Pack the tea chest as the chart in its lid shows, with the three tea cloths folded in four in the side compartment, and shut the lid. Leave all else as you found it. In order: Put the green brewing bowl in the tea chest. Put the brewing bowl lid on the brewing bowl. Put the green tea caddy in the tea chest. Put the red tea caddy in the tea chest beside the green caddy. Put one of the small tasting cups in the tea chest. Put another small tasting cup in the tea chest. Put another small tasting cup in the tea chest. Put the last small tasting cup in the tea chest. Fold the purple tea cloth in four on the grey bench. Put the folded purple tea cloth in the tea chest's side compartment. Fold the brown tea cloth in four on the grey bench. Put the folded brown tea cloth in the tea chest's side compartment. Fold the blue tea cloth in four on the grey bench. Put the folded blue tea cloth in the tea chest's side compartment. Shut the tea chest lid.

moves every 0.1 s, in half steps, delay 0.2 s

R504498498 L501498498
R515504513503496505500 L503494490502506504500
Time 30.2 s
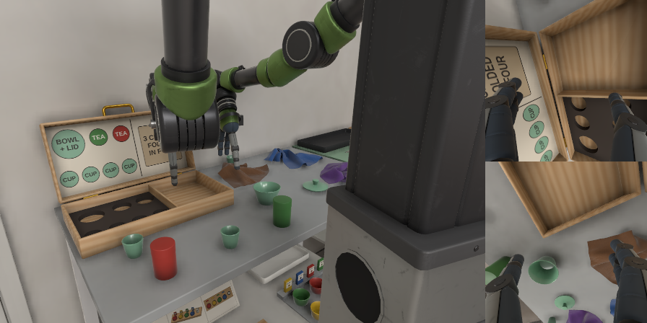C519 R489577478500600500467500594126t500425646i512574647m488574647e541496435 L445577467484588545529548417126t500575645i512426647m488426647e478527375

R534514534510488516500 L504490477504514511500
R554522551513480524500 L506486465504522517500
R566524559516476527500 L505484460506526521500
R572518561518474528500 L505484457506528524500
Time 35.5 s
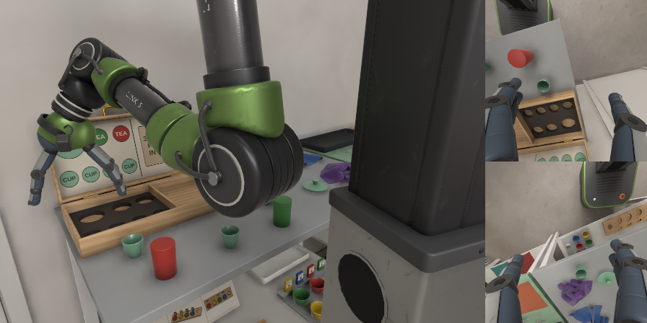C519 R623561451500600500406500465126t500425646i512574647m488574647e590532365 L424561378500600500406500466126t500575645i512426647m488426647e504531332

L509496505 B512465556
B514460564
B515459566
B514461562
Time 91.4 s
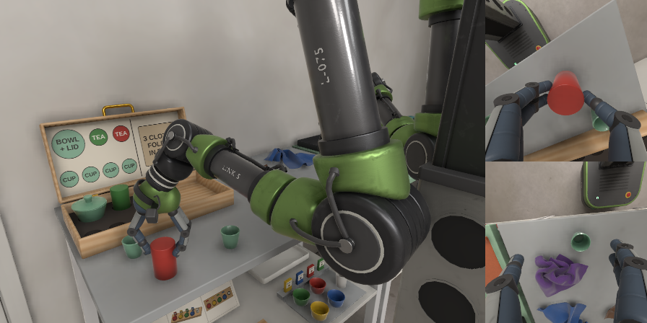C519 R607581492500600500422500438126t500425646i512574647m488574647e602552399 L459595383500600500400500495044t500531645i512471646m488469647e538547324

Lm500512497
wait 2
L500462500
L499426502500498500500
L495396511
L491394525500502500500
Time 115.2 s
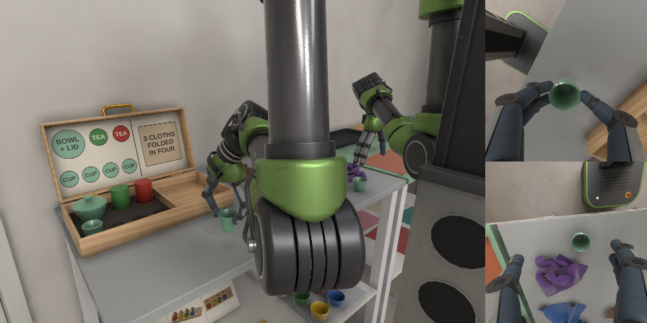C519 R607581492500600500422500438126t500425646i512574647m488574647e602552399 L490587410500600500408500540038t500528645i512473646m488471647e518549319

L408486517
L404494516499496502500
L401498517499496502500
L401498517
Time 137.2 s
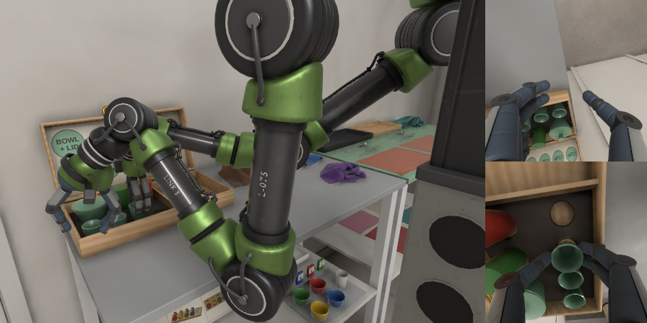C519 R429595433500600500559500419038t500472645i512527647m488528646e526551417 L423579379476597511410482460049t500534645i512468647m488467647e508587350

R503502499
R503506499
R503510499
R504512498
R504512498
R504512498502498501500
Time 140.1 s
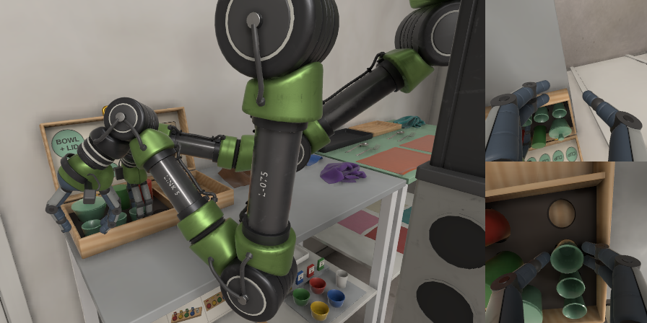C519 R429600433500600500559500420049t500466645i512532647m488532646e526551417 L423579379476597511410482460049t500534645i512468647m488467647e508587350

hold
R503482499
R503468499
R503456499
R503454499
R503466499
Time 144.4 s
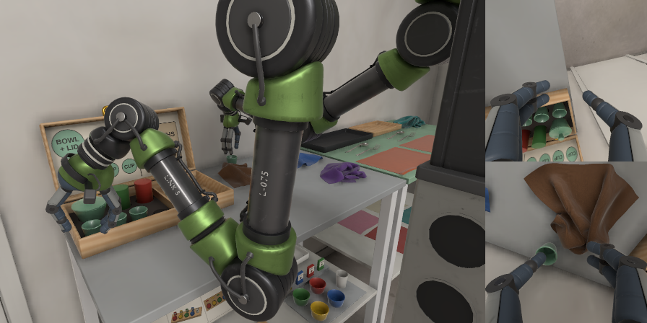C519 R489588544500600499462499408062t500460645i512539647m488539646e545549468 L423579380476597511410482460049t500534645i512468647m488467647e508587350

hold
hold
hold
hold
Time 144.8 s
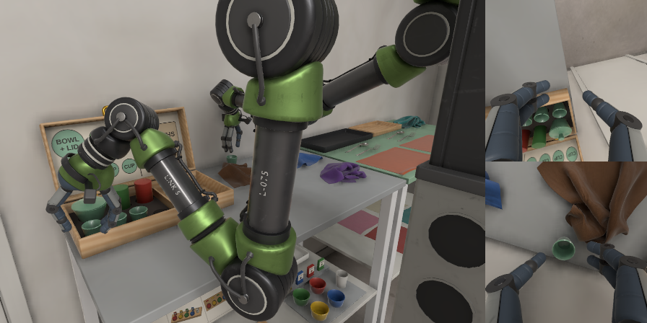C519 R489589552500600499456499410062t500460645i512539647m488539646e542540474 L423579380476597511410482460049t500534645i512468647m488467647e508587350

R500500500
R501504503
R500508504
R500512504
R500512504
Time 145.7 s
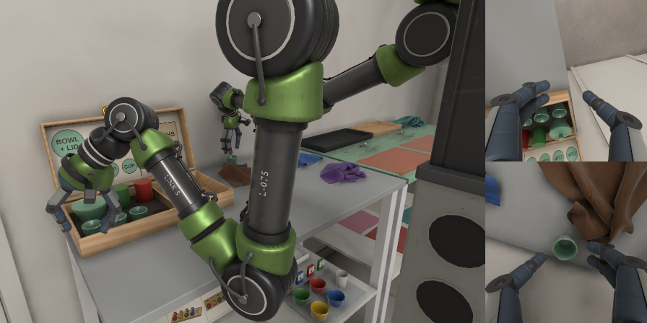C519 R488591553500600500457500410062t500460645i512539647m488539646e542538475 L423579380476597511410482460049t500534645i512468647m488467647e508587350

R500512504
R501512503
R501512503503500499500
R502512501
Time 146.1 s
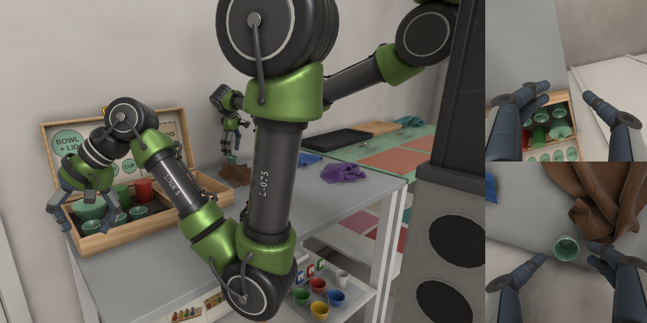C519 R488593554500600500456500410062t500460645i512539647m488539646e541535476 L423579380476597511410482460049t500534645i512468647m488467647e508587350

R500512500
R501514498500500500500
R501514498
R503514499
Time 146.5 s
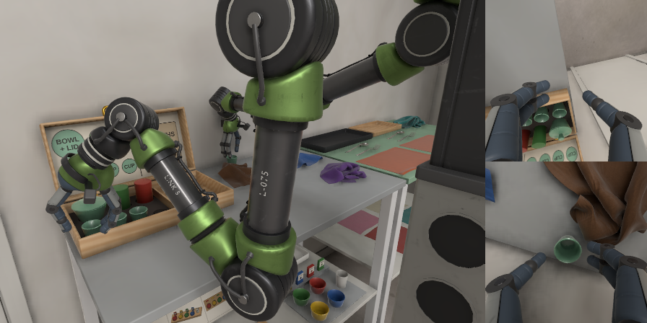C519 R488596555500600501456501410062t500460645i512539647m488539646e541534476 L423579380476597511410482460049t500534645i512468647m488467647e508587350

R503512499
R504512498
R504512498
R505514496
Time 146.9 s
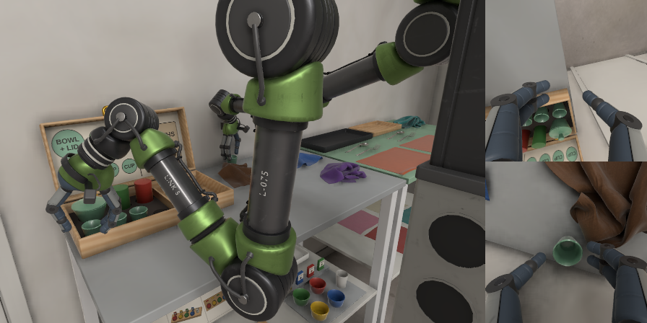C519 R487599555500600500456500410062t500460645i512539647m488539646e540532477 L423579380476597511410482460049t500534645i512468647m488467647e508587350

hold
hold
hold
hold
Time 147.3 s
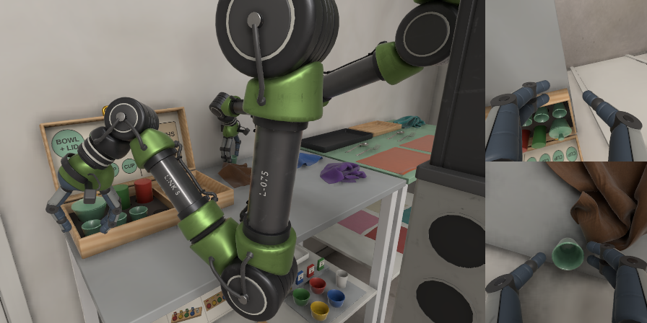C519 R488601555500600500456500410062t500460645i512539647m488539646e540532477 L423579380476597511410482460049t500534645i512468647m488467647e508587350

hold
hold
R502498497
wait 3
Rt500504500i500496500m500496500
Rt500512500i500488500m500488500
Rt500512500
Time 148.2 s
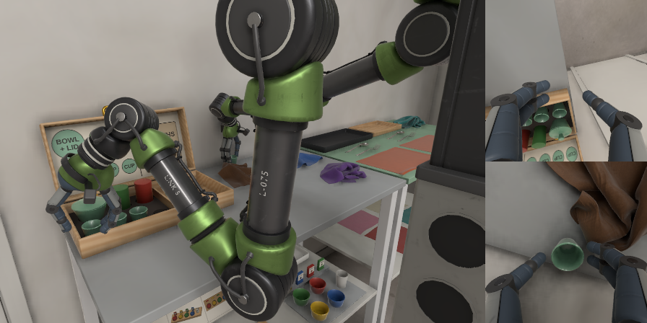C519 R487601555500600500456500410062t500460645i512539647m488539646e540532477 L423579380476597511410482460049t500534645i512468647m488467647e508587350

Rt500512500i500488500m500488500
Rt500512500i500488500m500488500
Rt500501500i500499500m500499500
Rt500504498i500497498m500498499
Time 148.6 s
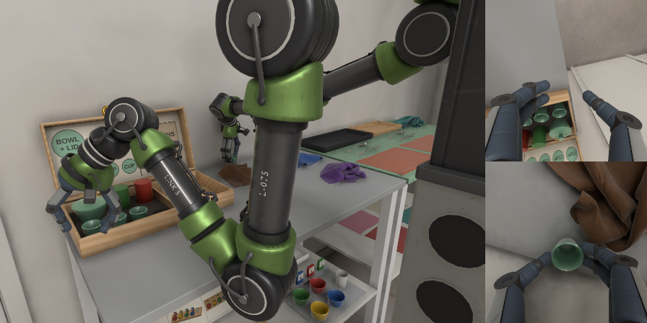C519 R487601555500600500456500410040t500471646i512528647m488528647e540532477 L423579380476597511410482460049t500534645i512468647m488467647e508587350

Rt500507497i500495498m500496498
Rt500509497i500493498m500494498
Rt500509498m500493499
Ri500492498
hold
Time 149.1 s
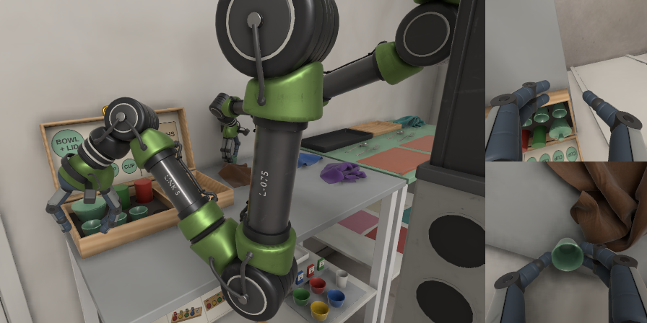C519 R487601555500600500456500410039t500472645i512528647m488528646e540532477 L423579380476597511410482460049t500534645i512468647m488467647e508587350

hold
R506462494
R508428491
R510400485
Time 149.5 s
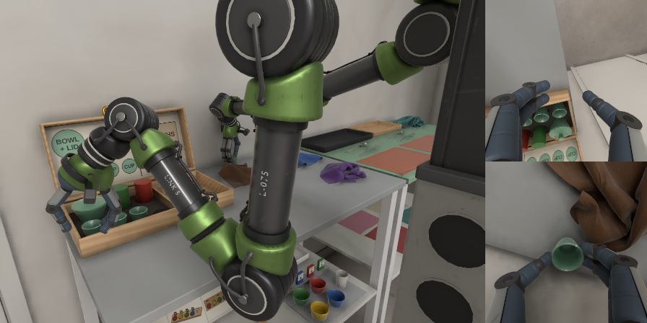C519 R487601555500600500456500410038t500473645i512528646m488528647e540532477 L423579380476597511410482460049t500534645i512468647m488467647e508587350

R509396475499498502500
R508418451499490502500
R508446424498482499500
R509472401498476499500
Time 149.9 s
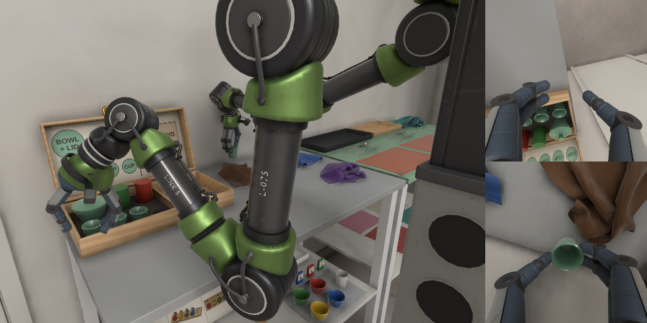C519 R488588553500600501457501410038t500473645i512528646m488528647e542538475 L423579380476597511410482460049t500534645i512468647m488467647e508587350

R508488388498476499500
R507496386498474499500
R507498386500474500500
R507500386500474500500
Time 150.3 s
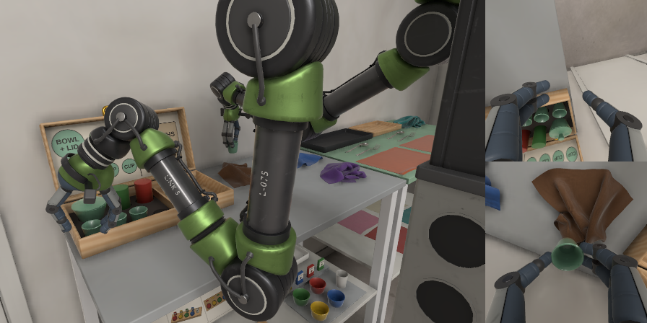C519 R489581537499600500468500405038t500473645i512528646m488528647e546553464 L423579380476597511410482460049t500534645i512468647m488467647e508587350

R507500386498474499500
R507500386498474499500
R506500387498474499500
R504500386498474499500
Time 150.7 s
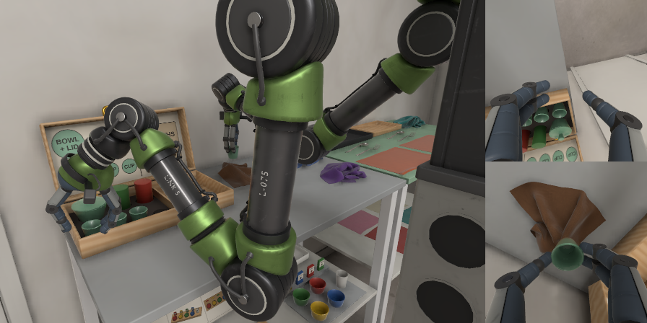C519 R490581521499600501480501402038t500473645i512528646m488528647e549562455 L423579380476597511410482460049t500534645i512468647m488467647e508587350

R501500388498474499500
R484500392498474499500
R465500399500474500500
R447500406500474500500
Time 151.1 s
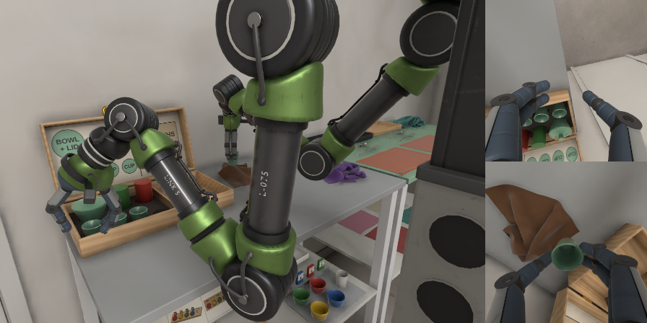C519 R490582503500600500495500400038t500473645i512528646m488528647e553569446 L423579380476597511410482460049t500534645i512468647m488467647e508587350

R436500411500474500500
R431500415497474501500
R427500417497474501500
R427500417499474502500
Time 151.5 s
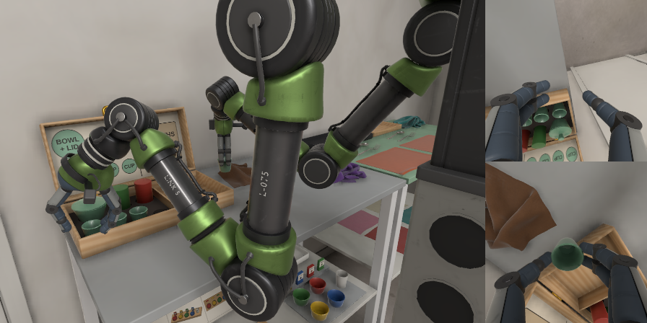C519 R482582486500600501511501401038t500473645i512528646m488528647e551570437 L423579380476597511410482460049t500534645i512468647m488467647e508587350

R426498416500474500500
R426498416500474500500
R426500416500474500500
R426500419499474502500
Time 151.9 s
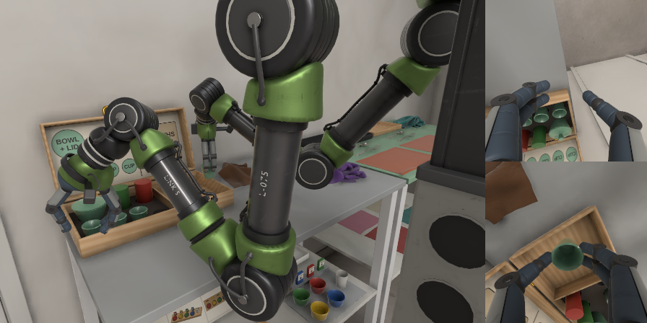C519 R471582474500600500524500403038t500473645i512528646m488528647e547568434 L423579380476597511410482460049t500534645i512468647m488467647e508587350

R427500417499474502500
R427498417499474502500
R427500417499474502500
R427502417499472502500
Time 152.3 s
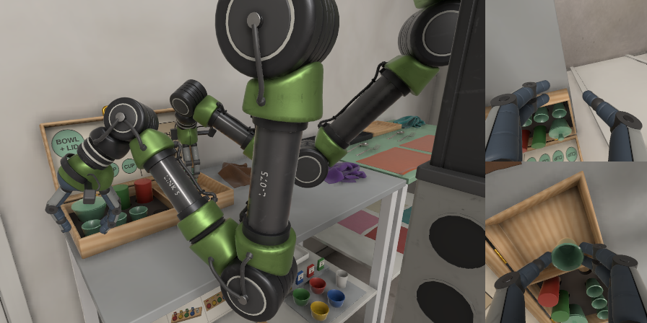C519 R458582461501600500538500407038t500473645i512528646m488528647e541565429 L423579379476597511410482460049t500534645i512468647m488467647e508587350

R430512421499472502500
R444536435501478503500i500493499m500493498
R463560454
R482554476
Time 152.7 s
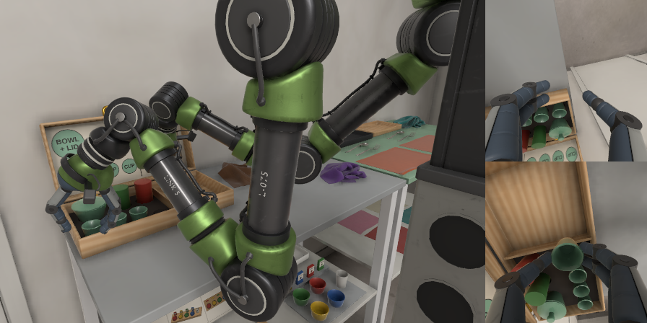C519 R445584447501600500553499415038t500473645i512528646m488528647e534559423 L423579379476597511410482460049t500534645i512468647m488467647e508587350

R495534490499498502500
hold
hold
hold
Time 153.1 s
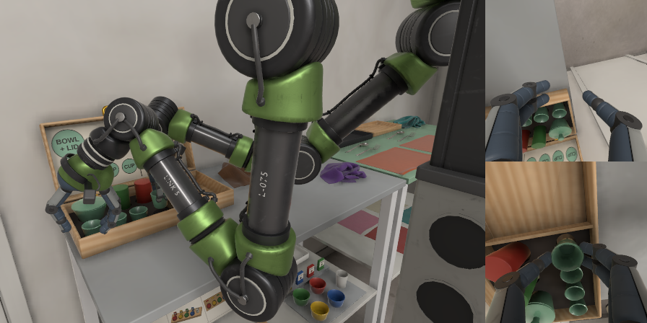C519 R441591443500600500556500417038t500473645i512528647m488528646e534560421 L423579379476597511410482460049t500534645i512468647m488467647e508587350

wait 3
R502498501
hold
hold
R502498501
hold
hold
R503510499
R501520498503498499500
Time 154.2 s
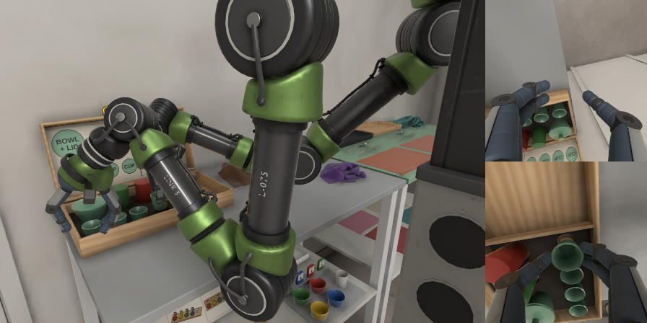C519 R441592443500600500556500417038t500473645i512528647m488528646e534560421 L423579379476597511410482460049t500534645i512468647m488467647e508587350

R501520498
hold
R503504499500500500500
R503500499
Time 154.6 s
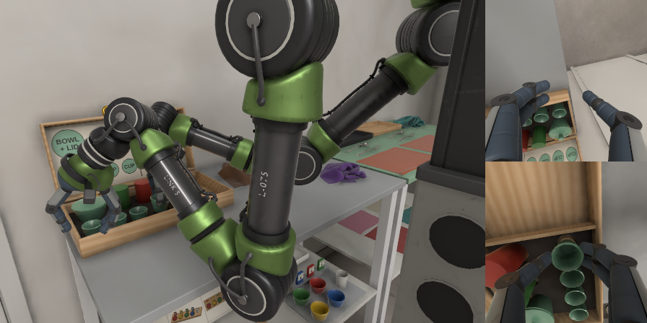C519 R441594443500600500557500418038t500473645i512528647m488528646e534560421 L423579379476597511410482460049t500534645i512468647m488467647e508587350

hold
hold
R502500501
R502504501
R503508499
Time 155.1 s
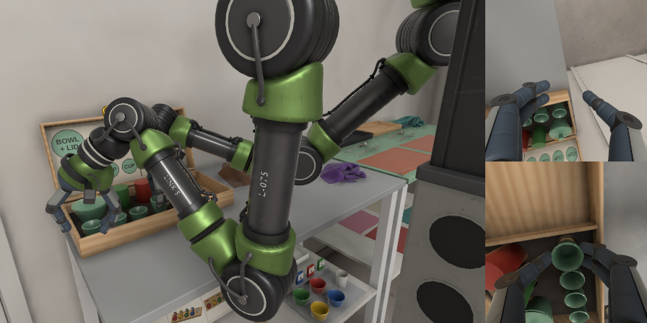C519 R441595443500600500557500418038t500473645i512528647m488528646e534560421 L423579379476597511410482460049t500534645i512468647m488467647e508587350

R503510499
R503512499
R503512499
R503514499499500502500
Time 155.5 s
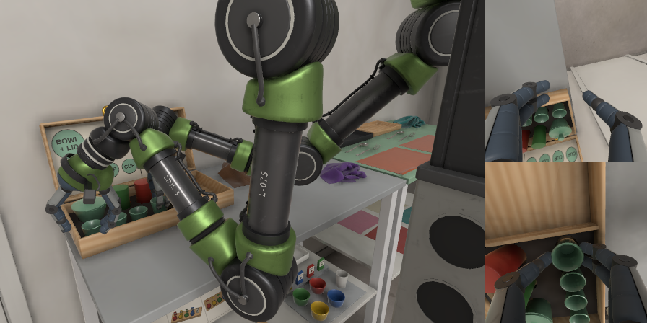C519 R441597443500600500557500418038t500473645i512528647m488528646e535560421 L423579379476597511410482460049t500534645i512468647m488467647e508587350

R503514499
R503512499
R503512499
R503510499
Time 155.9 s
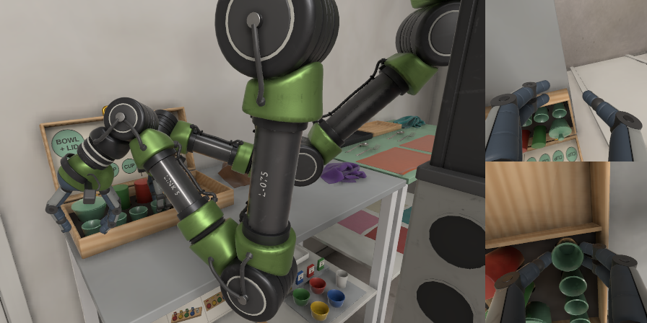C519 R441599443500600500557500418038t500473645i512528647m488528646e535561421 L423579379476597511410482460049t500534645i512468647m488467647e508587350

R503498499
hold
hold
hold
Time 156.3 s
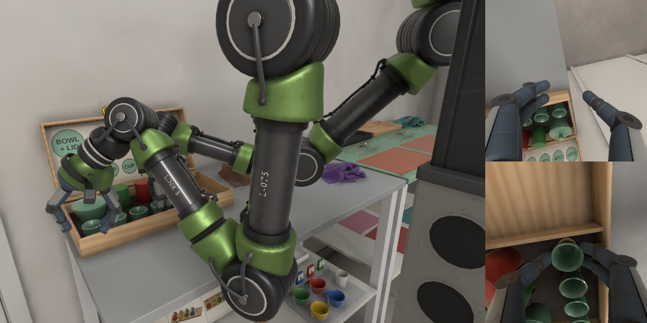C519 R441599443500600500557500417038t500472645i512528647m488528646e535561421 L423579379476597511410482460049t500534645i512468647m488467647e508587350

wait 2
Rt500507499
Rt500503499i500497499m500497499
Rt500500499i500501500m500501500
Rt500499500i500502500m500502500
Rt500497500i500503500m500503500
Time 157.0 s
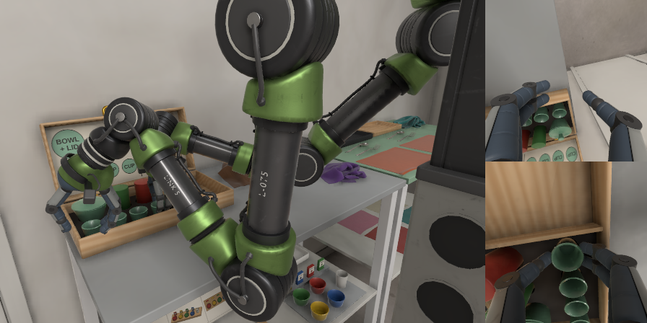C519 R440599443500600500557500418040t500472645i512528647m488528646e535561421 L423579379476597511410482460049t500534645i512468647m488467647e508587350

Rt500496500i500504500m500504500
hold
Rt500497500m500502500
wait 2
R503496499
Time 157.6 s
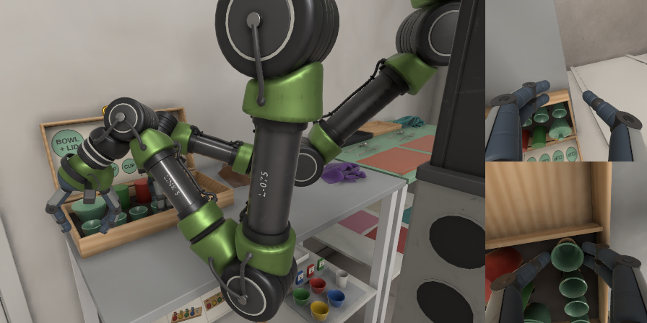C519 R440599443500600500557500418049t500467645i512533647m488533646e535561421 L423579379476597511410482460049t500534645i512468647m488467647e508587350

R503482499
R503464499
R503452499
R503446499
R503444499
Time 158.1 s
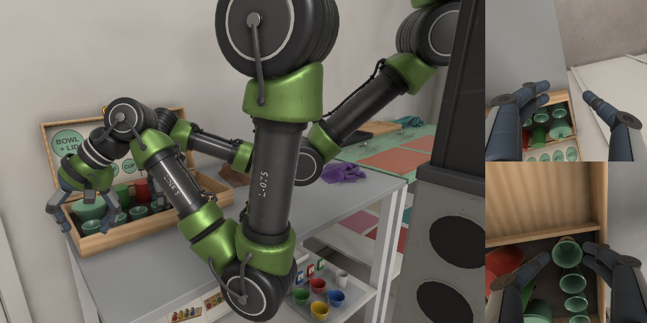C519 R440596443500600500557500418049t500467645i512533647m488533646e535561421 L423579379476597511410482460049t500534645i512468647m488467647e508587350

R503446499501502498500
R503462499
R503478499
R503490499500500500500
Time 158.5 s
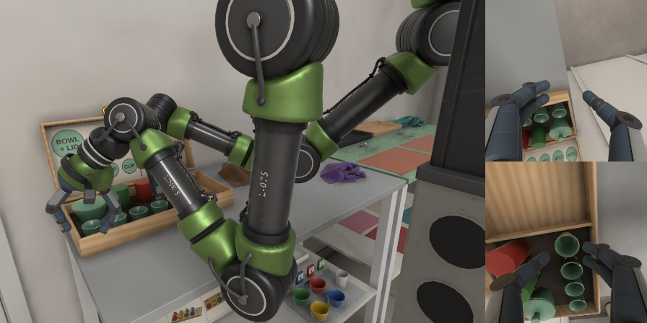C519 R440588442500600500556500417049t500467645i512533647m488533646e533559421 L423579379476597511410482460049t500534645i512468647m488467647e508587350

hold
hold
hold
R504496500 L503496499
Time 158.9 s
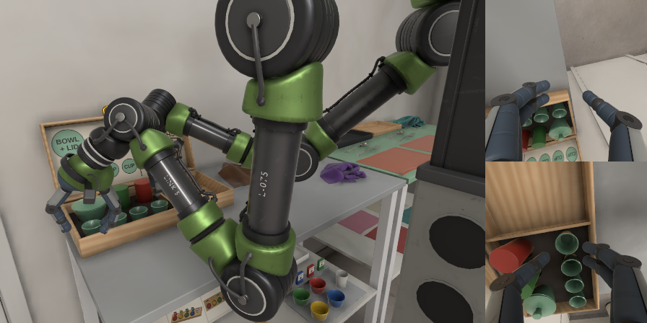C519 R440586442500600500556500417049t500467645i512533647m488533646e532558421 L423579379476597511410482460049t500534645i512468647m488467647e508587350

R504488500e499488502 L503488499e499490502
R503476499e499474502 L503474499e499476502
R503460499e499458502 L503460499e500460500
R503446499e497448501 L503446499e496450502
R503434499e496442502 L503434499e490446505
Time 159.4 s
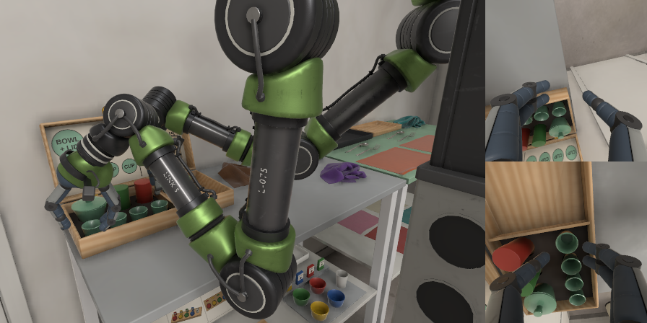C519 R441584443500600500556500417049t500467645i512533647m488533646e532557421 L423577379476597511410482460049t500534645i512468647m488467647e508586350

R503432499e494440501 L503432499e488444507
R503436499e496440502 L503436499e492444505
R503440499e497442501 L503440499e496444502
R503444499e499442502 L503444499e500444500
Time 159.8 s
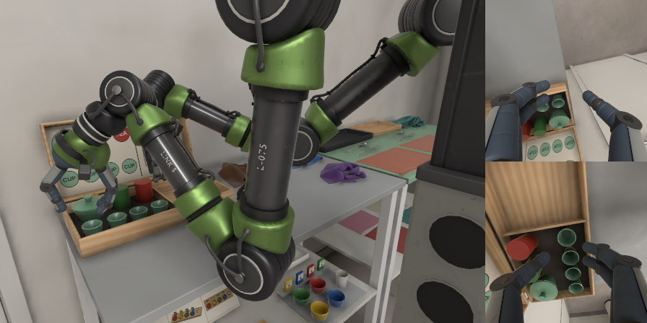C519 R441574442500600500556500417049t500467645i512533647m488533646e532548421 L423567379476597511410482460049t500534645i512468647m488467647e507577351

R503444499e499442502 L504442500e500444500
R503442499e499442502 L504442500e500444500
R503442499e499442502 L503440499e497444501
R504440500e499442502 L503440499e497444501
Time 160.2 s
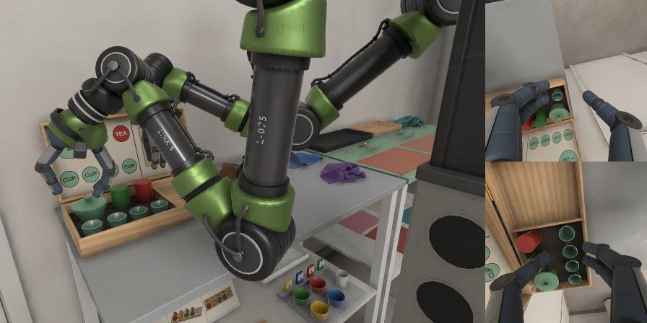C519 R440565442500600500556500417049t500467645i512533647m488533646e532539421 L423558379476597511410482460049t500534645i512468647m488467647e507568351

R504442500e499442502 L503442499e497444501
R503444499e499442502 L503444499e499444502
R503446499e499444502 L503446499e500444500
R503446499e499442502 L503446499e500444500
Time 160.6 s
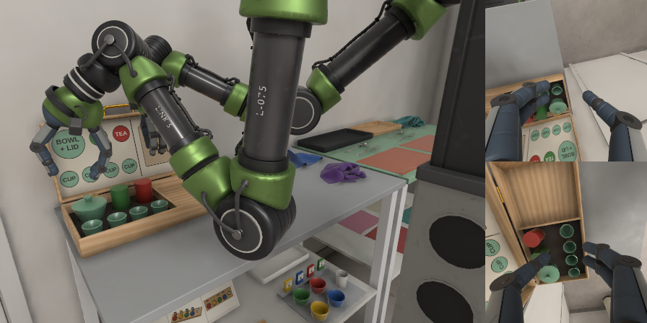C519 R441555443500600500556500417049t500467645i512533647m488533646e532528421 L423547379476597511410482460049t500534645i512468647m488467647e507557351

R503444499e499442502 L503444499e500444500
R503442499e499442502 L504442500e499444502
R503446499e499444502 L504446500e501444498
R504454500e502446501 L504454500e508446495
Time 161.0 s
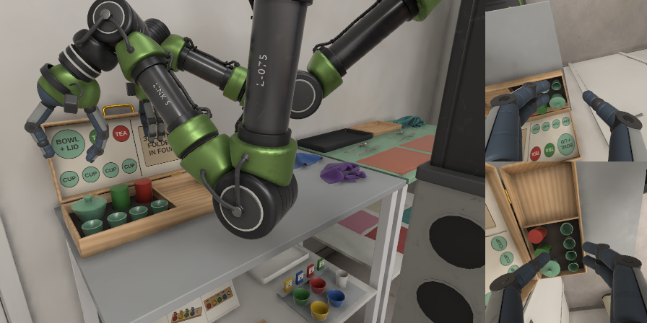C519 R440546442500600500556500417049t500467645i512533647m488533646e532519421 L423539379476597511410482460049t500534645i512468647m488467647e507548351

R504468500e502460501 L503468499e508458495
hold
hold
R503496499
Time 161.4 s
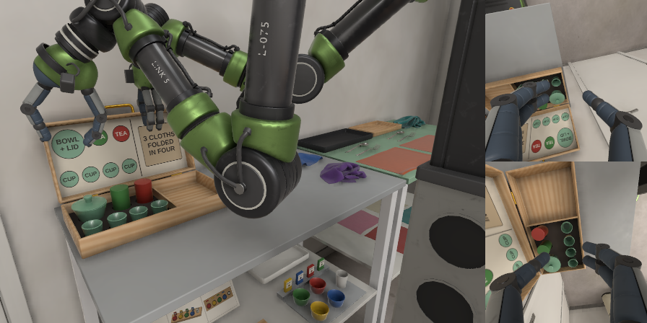C519 R440541443500600500556500417049t500467645i512533647m488533646e532513421 L423533380476597511410482460049t500534645i512468647m488467647e508542350

hold
hold
hold
B500498500
B500492500
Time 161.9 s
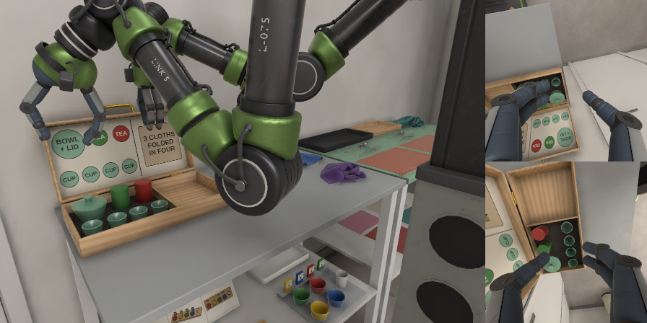C519 R440540443500600500556500417049t500467645i512533647m488533646e532512421 L423533379476597511410482460049t500534645i512468647m488467647e508541350

B499482499
B499470499
B498460499
B498451499
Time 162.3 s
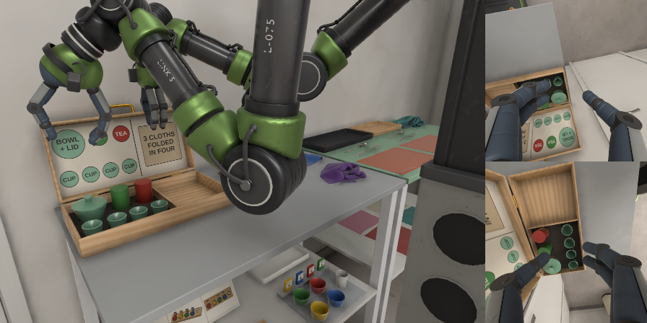C519 R444541445501600501556500417049t500467645i512533647m488533646e535512423 L426533382477597511410483460049t500534645i512468647m488467647e511541352

B498444498
B498438498
B497434498
B497433498
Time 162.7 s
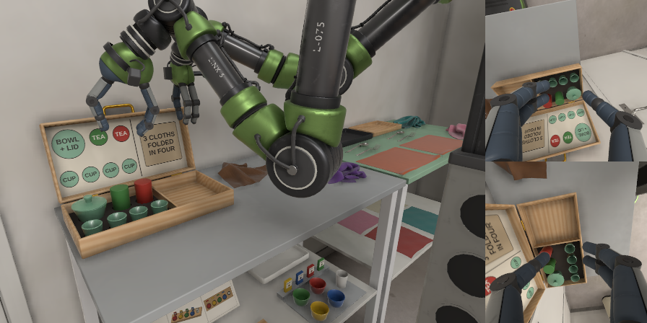C519 R463540460500600500555500417049t500467645i512533647m488533646e552512436 L445533396476596511410482460049t500534645i512468647m488467647e527541364

B498433498
B498435498
B498439499
B498445499
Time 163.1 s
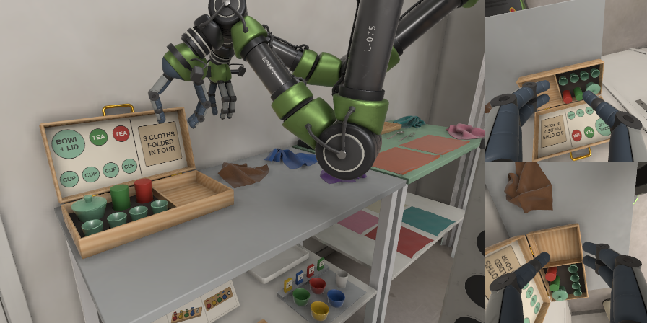C519 R486540477500600500555500416049t500467645i512533647m488533646e575512452 L469533414476597511410482461049t500534645i512468647m488467647e550541382

B498452499
B498461498
B499471499
B499481499
